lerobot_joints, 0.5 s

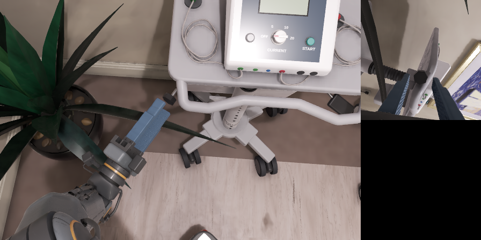R joints 11 49 120 69 -87 69, 583 -357 825, 17 -99 1, 18 4 98, 48. Torso joints 503. Camera 356 -192 1582, 22 -22 -95, -71 -70 0
{"j1.pos": 10.9, "j2.pos": 48.9, "j3.pos": 120.0, "j4.pos": 69.4, "j5.pos": -86.5, "j6.pos": 68.8, "grip.pos": 37, "t1.pos": 502.5}

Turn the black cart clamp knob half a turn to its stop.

{"j1.pos": 13.3, "j2.pos": 49.3, "j3.pos": 118.7, "j4.pos": 67.1, "j5.pos": -85.7, "j6.pos": 68.1, "grip.pos": 37, "t1.pos": 502.6}
